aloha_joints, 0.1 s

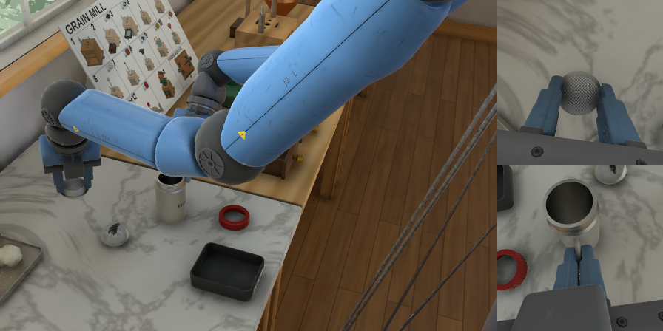R joints -10 30 42 46 -81 -107, 531 26 62, -20 68 -70, 96 28 0, 6. L joints 2 27 59 12 -70 142, 657 186 76, 29 -19 -94, -56 -83 0, 39. Torso joints 746. Base. Camera -93 748 783, 44 -68 -59, -81 -59 7
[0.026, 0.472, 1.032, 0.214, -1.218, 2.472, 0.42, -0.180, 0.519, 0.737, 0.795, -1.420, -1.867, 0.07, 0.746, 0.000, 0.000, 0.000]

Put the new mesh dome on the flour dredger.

[-0.005, 0.383, 1.292, 0.208, -1.387, 2.497, 0.36, -0.180, 0.517, 0.741, 0.795, -1.421, -1.866, 0.00, 0.746, 0.000, 0.000, 0.000]
